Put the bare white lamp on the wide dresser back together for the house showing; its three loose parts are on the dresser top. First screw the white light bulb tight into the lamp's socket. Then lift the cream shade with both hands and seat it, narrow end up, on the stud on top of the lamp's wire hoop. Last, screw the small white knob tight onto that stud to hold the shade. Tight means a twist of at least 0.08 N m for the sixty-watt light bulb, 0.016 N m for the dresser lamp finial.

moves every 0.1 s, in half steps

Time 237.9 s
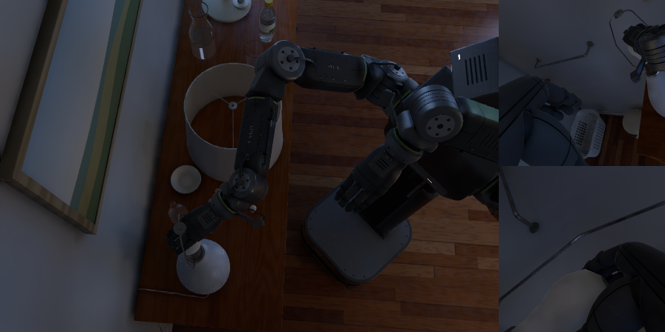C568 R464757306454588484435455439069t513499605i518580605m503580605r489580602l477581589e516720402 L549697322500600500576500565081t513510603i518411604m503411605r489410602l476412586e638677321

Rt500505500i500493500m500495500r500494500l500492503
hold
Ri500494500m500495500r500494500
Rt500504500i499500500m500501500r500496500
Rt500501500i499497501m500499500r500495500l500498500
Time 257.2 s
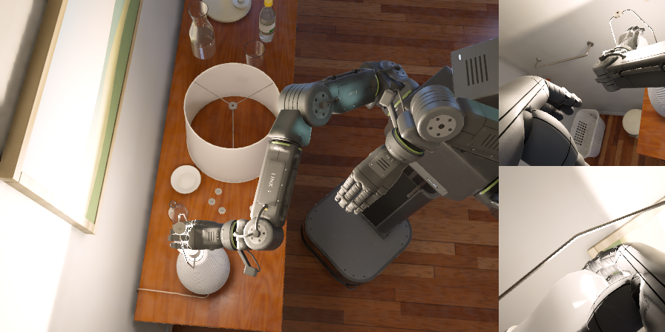C568 R464757305453587513412455487068t513499605i518580605m503580605r490580602l477580590e529714373 L549697322500600500576500565081t513510603i518411604m503411605r489410602l476412586e638677321

R503500506500452500500e459502580
R504498504499452499500e455518581
R504498504499452499500e453530580
R503498506499452499500e459534577
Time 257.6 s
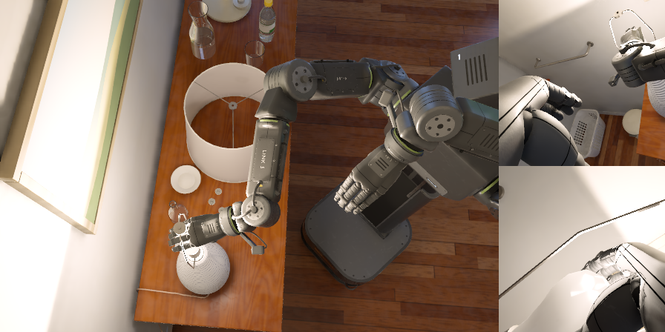C568 R464757306452588499419455462068t513499605i518580605m503580605r490580602l477580590e522716387 L549697322500600500576500565081t513510603i518411604m503411605r489410602l476412586e638677321

R501498507499454501500
R501498507499454501500
R503498506499456501500
R503498503499468499500
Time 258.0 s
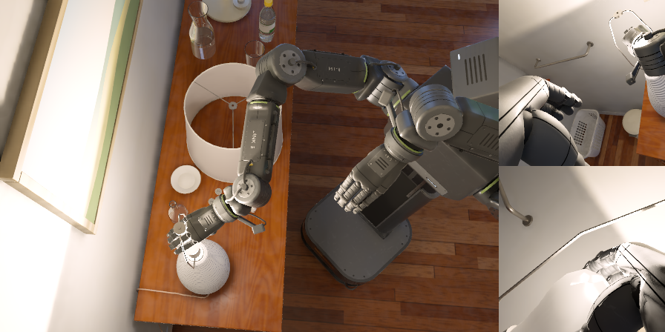C568 R464757306453587486433455441068t513499605i518580605m503580605r490580602l477580590e517720399 L549697322500600500576500565081t513510603i518411604m503411605r489410602l476412586e638677321

hold
R503498500
hold
hold
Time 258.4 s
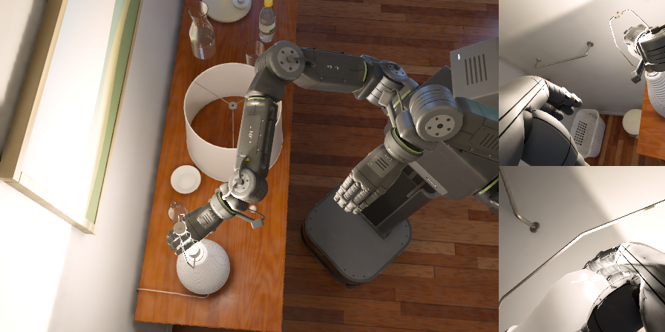C568 R464757306455588484435455439068t513499605i518580605m503580605r490580602l477580590e516720401 L549697322500600500576500565081t513510603i518411604m503411605r489410602l476412586e638677321

hold
hold
Rt500504500i500494500m500495500r500496500l500493502
hold
Rt500504500i500499500m500495500r500496500
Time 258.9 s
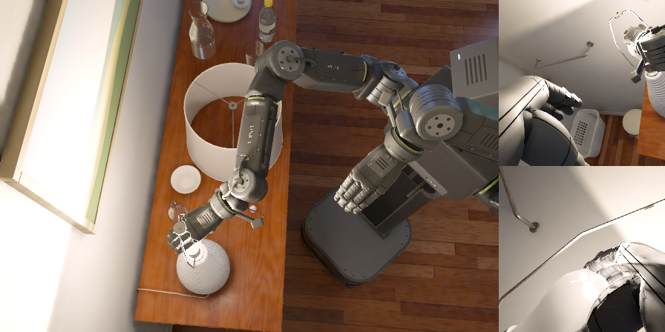C568 R464757306455588484435455439063t513502605i518577605m503577605r490577602l477575591e516720401 L549697322500600500576500565081t513510603i518411604m503411605r489410602l476412586e638677321

Rt500504499m500501500r500496500
Rt500504499r500496500
Rt499500500i500497500m501499500r500495500l500498500
Rt500504500i499494500m501497500
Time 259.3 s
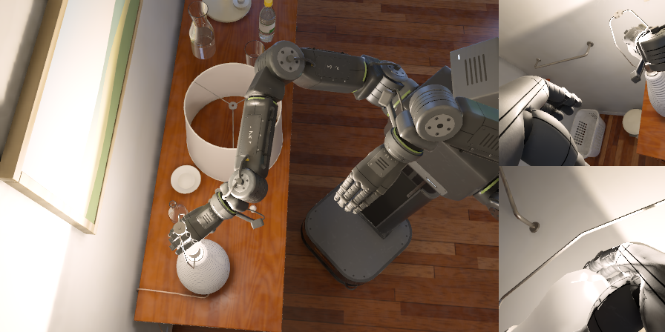C568 R464757306455588484435455439060t513506604i518578605m503578605r490572602l477573592e516720402 L549697322500600500576500565081t513510603i518411604m503411605r489410602l476412586e638677321

Rt500509501i499491501m500495500
Rt501513500i499491501m500495500
hold
R504498502501502501500t501513499i500490500m500494500r500498500l500499500
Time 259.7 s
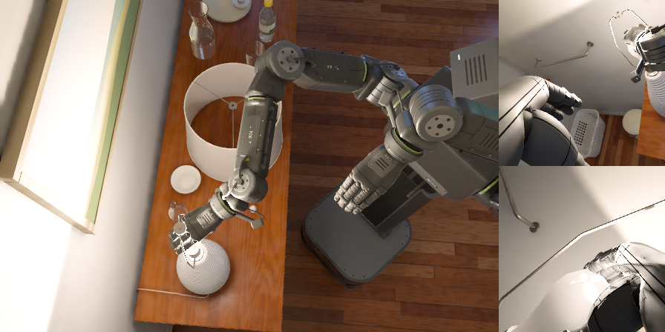C568 R464757306455588484435455439057t513507605i518576605m503577605r490571602l477572591e516720402 L549697322500600500576500565081t513510603i518411604m503411605r489410602l476412586e638677321

R504498499501508501500i500489500
R504498499500512500500
R504498499499516501500
R506498500499516501500
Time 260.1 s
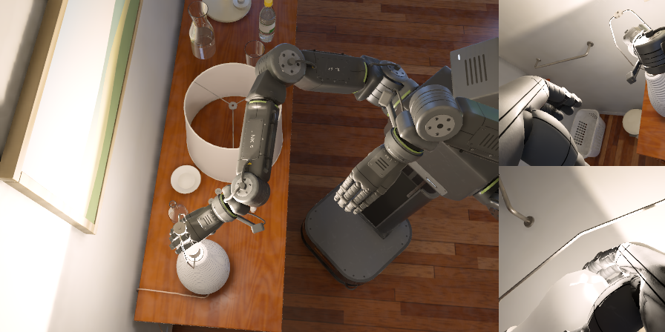C568 R464757306453588487431455444056t512507605i518576605m503576605r490570603l477571591e517720399 L549697322500600500576500565081t513510603i518411604m503411605r489410602l476412586e638677321

R506498500500516500500
R506498497500522500500
R506500497500532500500
R506500497501536501500
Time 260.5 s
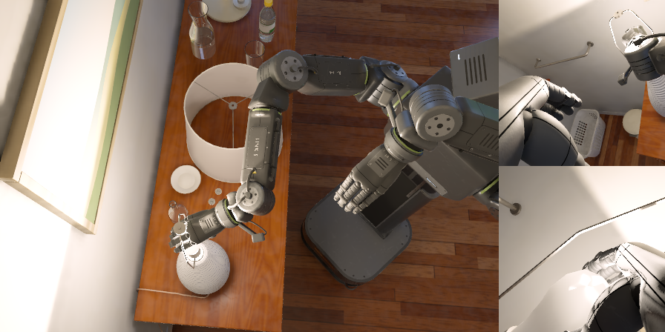C568 R464757306452588494423455455056t512507605i519576605m503576605r490570603l477571591e518719395 L549697322500600500576500565081t513510603i518411604m503411605r489410602l476412586e638677321

R506498497501530501500
R506498497500522500500
R504498499500518500500e510496469
R506498500500516500500
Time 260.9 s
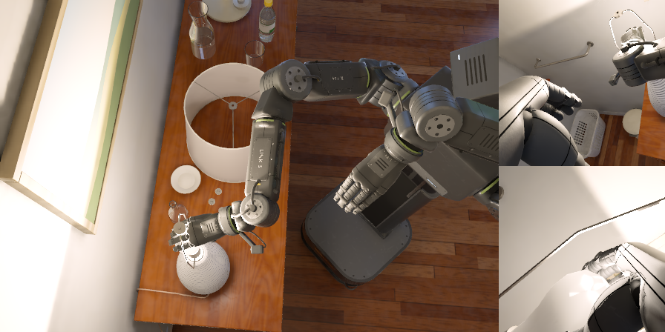C568 R464757306452588501417455466056t511507604i519575605m503576605r489570603l477571591e519719389 L549697322500600500576500565081t513510603i518411604m503411605r489410602l476412586e638677321

R504498502500498500500
R504498502
Rt504513499i498490500m501494499
hold
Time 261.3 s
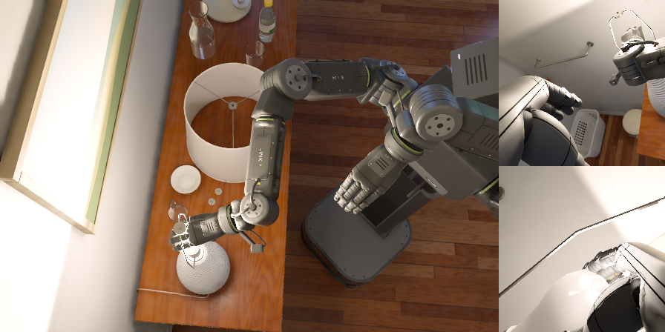C568 R464757306452588500418455464056t513507605i518576605m503576605r489570603l477571591e519719389 L549697322500600500576500565081t513510603i518411604m503411605r489410602l476412586e638676321

hold
Rt501510500i499493500m500496500
Rt500503500i500498500m500499500
Rt500499500i500501500m500501500r500501500
Rt500499500i500501500m500501500r500502500l500502500
Rt500498500i500502500m500502500r500503500l500503500
Rt500498500i500502500m500502500r500503500l500503500
Rt500493500i500505500m500506500r500507500l500506499
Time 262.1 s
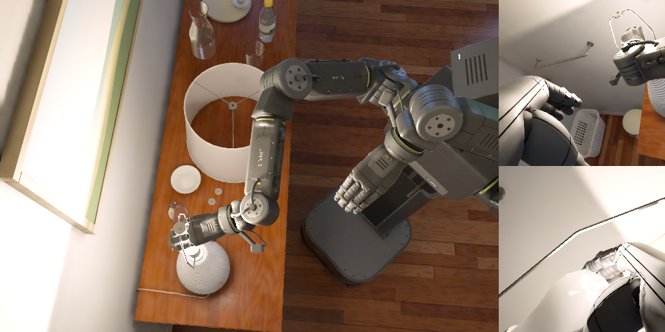C568 R464757306452588500418455464062t512504605i519578605m503578605r489573603l477574591e519719389 L549697322500600500576500565081t513510603i518411604m503411605r489410602l476412586e638676321

Rt500488499i499507500m500510500r500512500l500512495
Rt500489499i499505500r500511500l499511495
Ri499504500m500504500r500509499
hold
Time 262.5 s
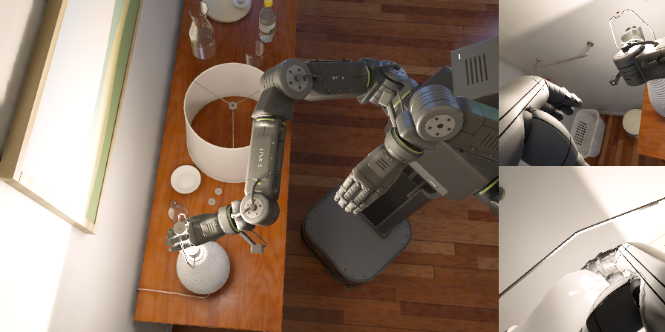C568 R464757306452588500418455464081t512493604i518586605m503588605r489585603l477583588e519719389 L549697322500600500576500565081t513510603i518411604m503411605r489410602l476412586e638676321

hold
hold
hold
R506496500500500503500 L508502482505494503500m500501500r500501500
R507494502498500504500 L509504459511488506500t500499500m500501500l500501500
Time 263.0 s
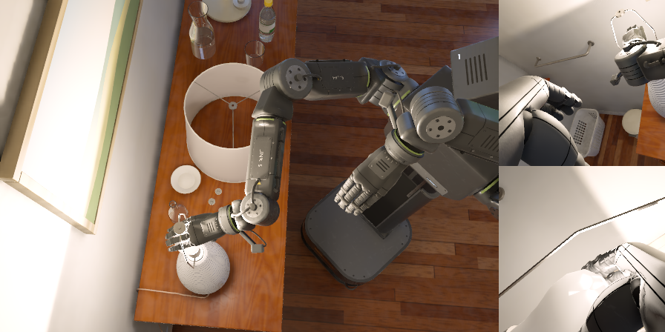C568 R464757306451587500418455464081t512492604i518587605m503588605r489587602l477584588e519719389 L549697321499600502574500567081t513510603i518411604m503411605r489410602l476412586e639676320

R510488499497500508500 L508512428521482508500t500494502i500503501m500502500r500501500e509512433
R513484499497500511500 L505520407526476511500t500499501i500502501r500501500l500501501e506520411
R517482498495500515500 L503528395532472512500r500501500l500502501e508524410
R520482498495500518500 L501534397533472513500t500501500m500501500r500502500e511522423
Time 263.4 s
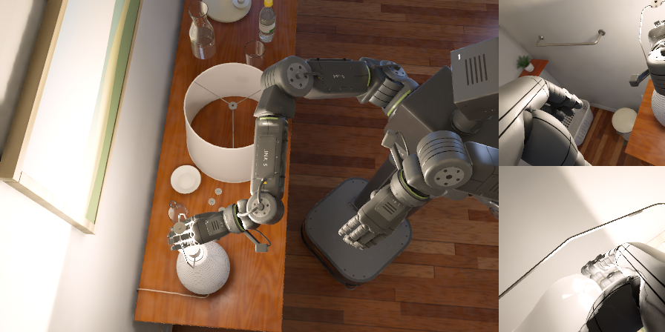C568 R466755306445584498422448465081t512492604i518587605m503588605r489587602l477584588e520718390 L549701305491598518564492576081t513508604i518413605m503412605r490412602l476415587e641679307

R525480501495498518500 L502538409535472512500r500501500l500500501
R532478503493498519500 L503540422535474512500r500501500
R539478505493498519500 L501542432535474512500t500495501i500502500m500501500
R545482505493496519500 L499544436535474512500t500499500i500501500m500502500r500501500l500501501e509534430
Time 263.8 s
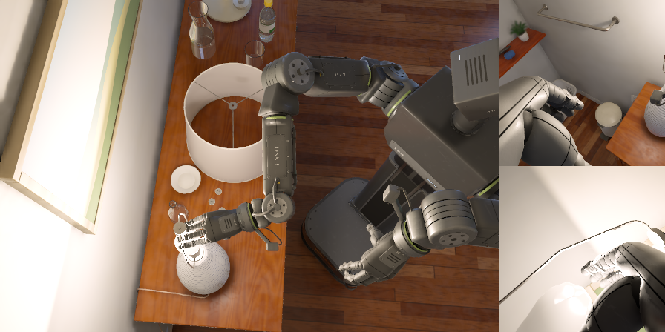C568 R471751306436576494429438467081t512492604i518587605m503588605r489588602l477585588e520716391 L549708292480591536552479583079t513506605i518416606m503413605r490413602l477415587e644683296

R549484504493494517500 L499544442535474512500r500501500e509536433
R552488504495492515500 L497546446536474510500t500501500i500498499r500502500e508540434
R559490506497488511500 L495546456536474510500m500501500e507540439
R566494511498482507500 L493546463538476512500t500499500m500501500l500501500e506546438
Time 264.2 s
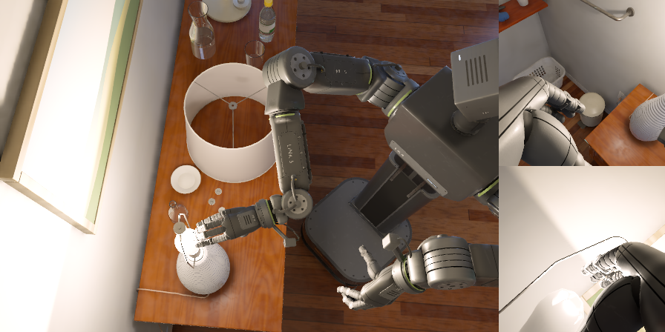C568 R480749306430570487437430465081t512492604i518587605m503588605r489588602l477585587e521714394 L547716282467579551541463584077t513507604i517419607m503415605r490415602l476415587e646689284

R567498518497476503500 L493542471538476512500t500496501i500496499r500501500e506544446
R562502527497472500500 L491542475538474512500t500490502i500499500m500502501r500501500l500501501
R549506539496470496500 L490540482536474510500t500499500i500499499m500501500r500501500
R533514551496466493500 L486540488538474509500t500495501m500502500r500501500
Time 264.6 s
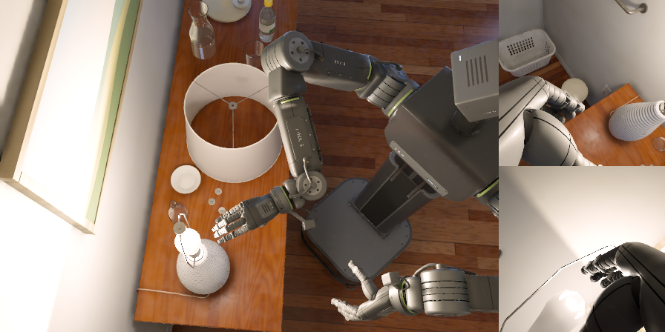C568 R490749310433569474444430456081t512492604i517587605m503588605r489588602l477585587e520713403 L545723278453563561532447579071t513501606i517419607m503417606r490416602l476416588e648696276

R518518565493464490500 L485538492538474509500t500504499i500497499r500501500l500499499
R507524574492460488500 L483536493538474509500t500502499i500498499r500502500l500501501
R503526578492460488500e490586644 L482534498538476509500i500498499m500501500
R500526578491460490500 L482532500539476508500t500500499i500498499m500501500l500499500
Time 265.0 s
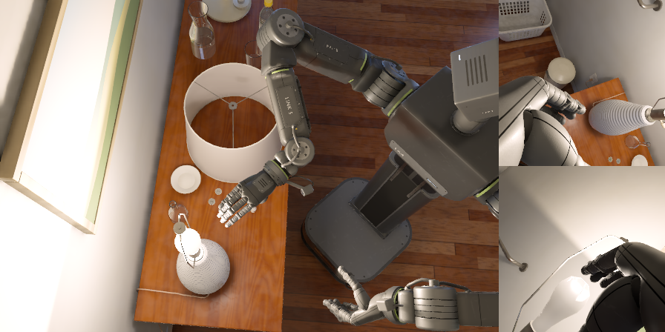C568 R492753322446572456451431447081t512492604i517587605m503588605r489588602l477585587e517722425 L541729277440545566524431568071t513503605i517421607m503418605r490418602l476417588e649701271

R499522571491462490500 L481532503539474508500m500501500r500501500l500501501
R500520562492466491500 L481530506539474505500t500499500m500502500r500501500l501502501
R502514547493474493500 L481528506539474505500t500497500i500493498m500501500r500501500
R503510533496482496500 L483528508539474505500t500489501i500498499m500503500r500502500
